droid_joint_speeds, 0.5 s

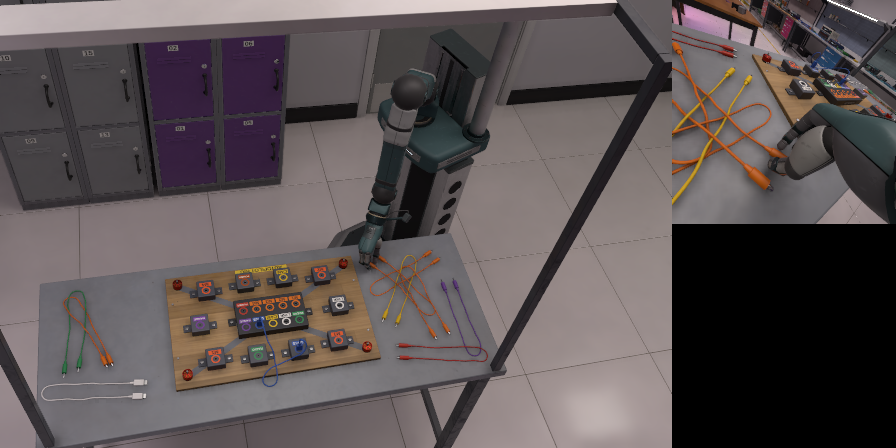R joints -37 48 129 -36 23, 409 300 16, -8 23 -97, 94 33 0, 7, tips 15 31 124, 15 63 126, 6 43 74. Torso joints 744. Base. Camera 1409 1263 1846, -42 -48 -77, -83 55 10

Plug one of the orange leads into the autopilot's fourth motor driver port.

[0.00, 0.02, -0.01, -0.01, 0.00, 0.94, 0.000, 0.000, 0.001, 0.000, -0.006, 0.001, -0.001, 0.000, -0.001, 0.000, 0.000, 0.000, 0.000]
